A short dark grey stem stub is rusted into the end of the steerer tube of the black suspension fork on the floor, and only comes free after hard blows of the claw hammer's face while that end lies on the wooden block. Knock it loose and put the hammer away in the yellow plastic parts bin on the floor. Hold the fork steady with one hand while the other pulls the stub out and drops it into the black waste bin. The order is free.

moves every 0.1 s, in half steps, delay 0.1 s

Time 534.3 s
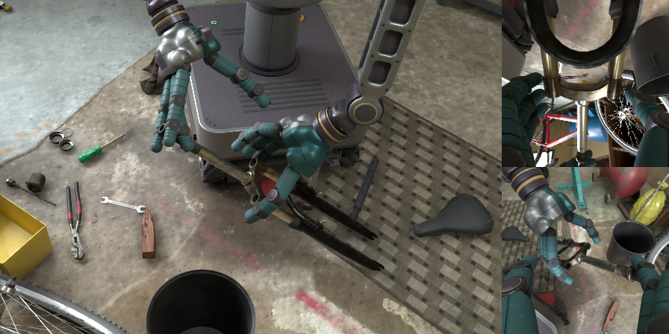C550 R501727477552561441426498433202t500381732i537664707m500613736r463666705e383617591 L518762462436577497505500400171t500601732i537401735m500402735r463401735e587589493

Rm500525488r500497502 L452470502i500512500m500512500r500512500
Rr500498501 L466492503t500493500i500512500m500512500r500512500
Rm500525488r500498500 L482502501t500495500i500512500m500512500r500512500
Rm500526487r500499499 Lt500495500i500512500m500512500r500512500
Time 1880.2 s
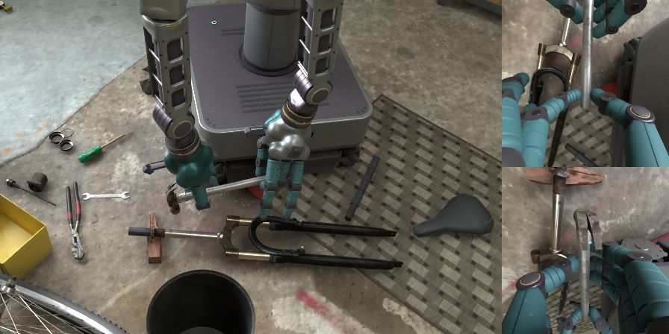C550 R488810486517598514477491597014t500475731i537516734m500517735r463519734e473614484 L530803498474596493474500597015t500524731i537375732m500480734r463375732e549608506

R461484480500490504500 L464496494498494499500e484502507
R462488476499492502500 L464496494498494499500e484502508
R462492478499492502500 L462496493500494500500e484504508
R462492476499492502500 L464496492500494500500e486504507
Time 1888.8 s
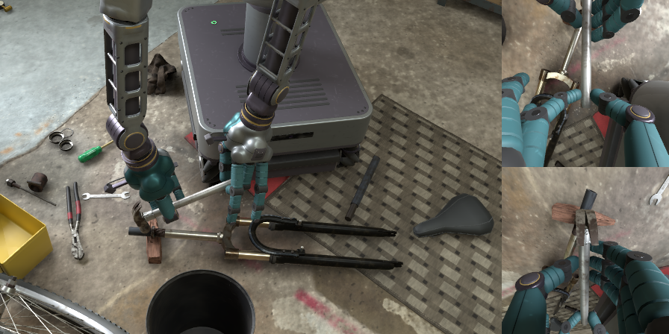C550 R466815475523597509464500593014t500475731i537517734m500517734r463517734e458622491 L506803492476597491463500593015t500524731i537375732m500480734r463375732e546609507

R497470497496500516500 L500496500
R495460496495500522500 L500498500
R495450496496500526500 L498498499
R495446496498498527500
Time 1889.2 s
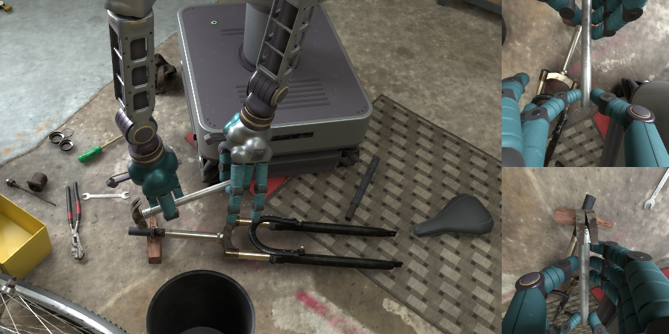C550 R465811475513599506464499593014t500475731i537517734m500517734r463517734e461615486 L506803492476597491463500593015t500524731i537375732m500480734r463375732e546609507

R499448497498500527500 L499496502
R500452500498500527500 L499496502
R499458502498500525500 Le506506500
R499464502499500519500 L499498502
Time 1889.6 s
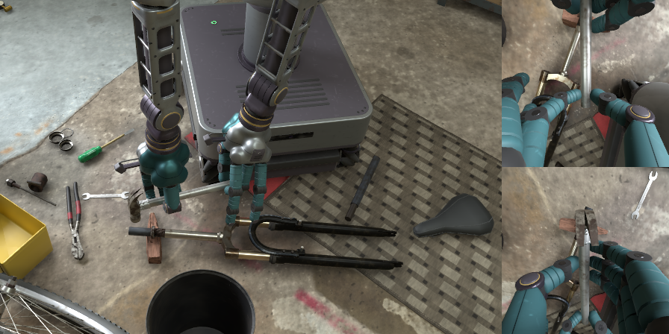C550 R464802474495600502464496593014t500475731i537517734m500517734r463517735e472604479 L506803492475596491463500593015t500524731i537375732m500480734r463375732e546609507

R499474502499500513500
R495482502501500509500 L499498502
hold
hold
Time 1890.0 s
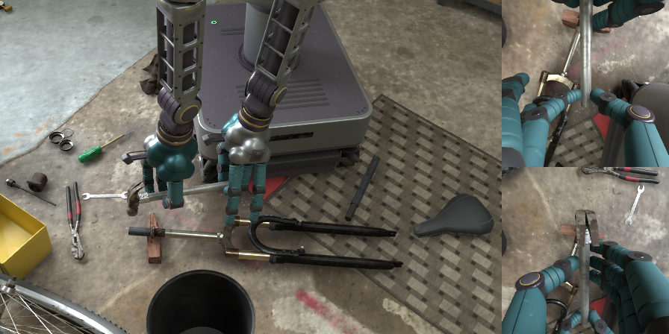C550 R464798474485599501464494593014t500475731i537517734m500517734r463517735e484601477 L505803492475596491463500593015t500524731i537375732m500480734r463375732e547609507

R496492500
hold
hold
R502492501 L503498503
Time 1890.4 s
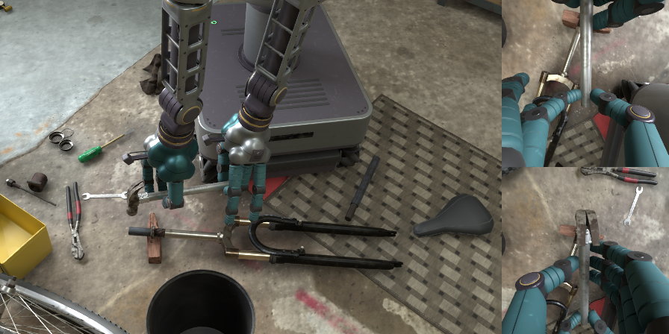C550 R464798474485599502465493593014t500475731i537517734m500517734r463517735e486601477 L505803492475596491463500593015t500524731i537375732m500480734r463375732e547609507

hold
hold
hold
R500492500
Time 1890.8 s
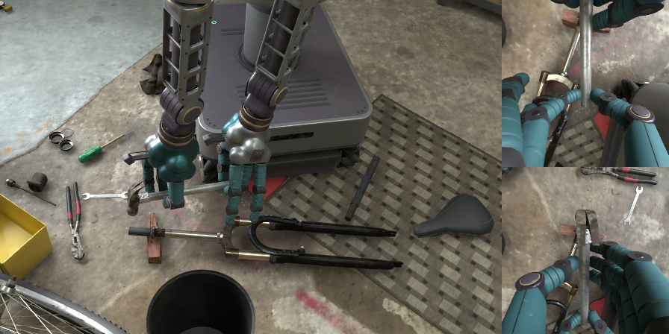C550 R465798474485599502464493593014t500475731i537517734m500517734r463517735e487601477 L505803492475596491463499593015t500524731i537375732m500480734r463375732e547609507

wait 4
R499496502t500508497i500495498m500495498r500494498
Rt500501500i500499500m500499500r500499500
Rt500499500i500501500m500501500r500501500
Rt500499500i500502500m500502500r500502500
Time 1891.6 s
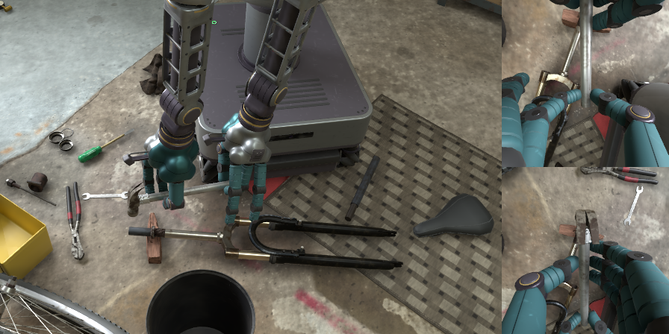C550 R465799474485599502464493593016t500473732i537518735m500518735r463517735e487602477 L505803492475596491463499593015t500524731i537375732m500480734r463375732e547609507

Rt500499499i500502499m500502499r500502499
Rt500498500i500505500m500504500r500504500
Rt500492500i500512500m500512500r500512500 Lt500487495m500517492
Rt500493500 Lm500515494
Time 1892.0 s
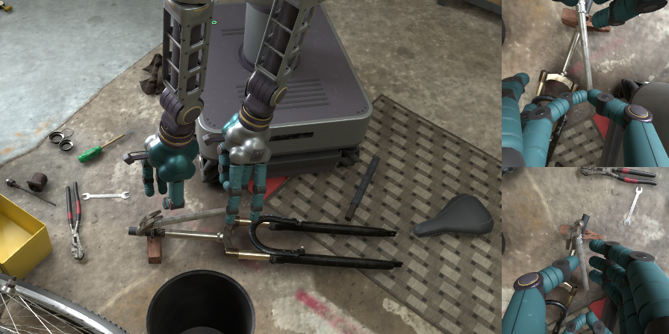C550 R464798474484599501465493593021t500471731i537521734m500521735r463521735e487601477 L505803492476597491463500593000t500517728i537375732m500494729r463375732e547610507

Rt500496500 Lt500506504i500461475m500490506r500461474
Lt500503504m500494506
Rt500501500 Lt500502503i500468478m500495505
Lt500498501m500501502
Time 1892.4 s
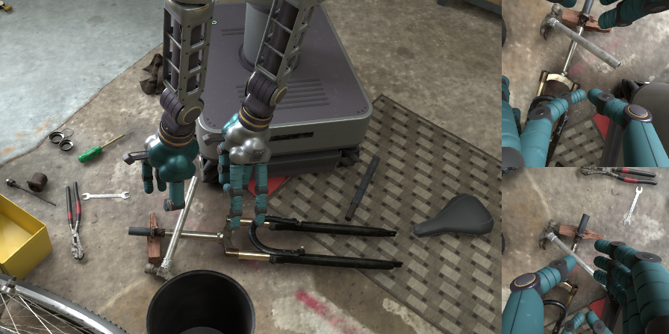C550 R465798474484599502465493593036t500466732i537531734m500530735r463530735e487601477 L505803492476597491463500593004t500520731i537341711m500488734r463342711e546609507

Lt500495500i500497497m500504500
Lt500495500
Lt500495500
L505486498501500498500t500505500m500492500
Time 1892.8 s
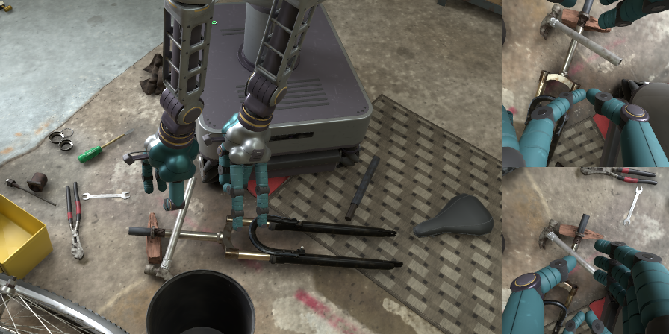C550 R465798474484599502465493593036t500467732i537531734m500531735r463531735e487601477 L505803492476597491463500593000t500516732i537336707m500490735r463337707e546609507

L515466495502500496500t500511500m500486500
L527440492503500493500t500513499m500482499e471436486
L537420489505500489500t500519500m500481500e459414485
L544410488505500487500t500520500m500481500e461406484
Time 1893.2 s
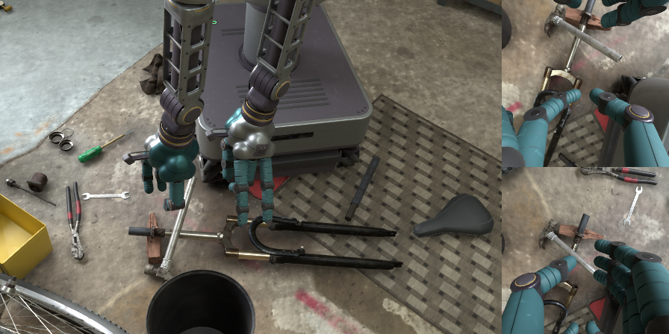C550 R465798474485599502465493593036t500467732i537531734m500531735r463531735e487601477 L509795491478597492463500593022t500525732i537336706m500475734r463337707e543603505

L551410486506500485500t500518500m500485500e476404484
L557412487506502485500r500499500e495412481
L560412486506502485500e516414476
L568416487507500488500m500498500e537418472
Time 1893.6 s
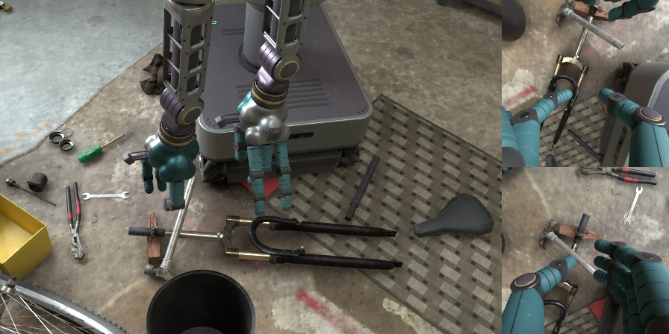C550 R465798474484599502465493593036t500467732i537531734m500531735r463531735e487601477 L520778488487599494463501593057t500544732i537336706m500458734r463335706e535582503

L569418485506500490500e551420471
L570422483506502490500
L567426484506502490500
L562432486506500490500
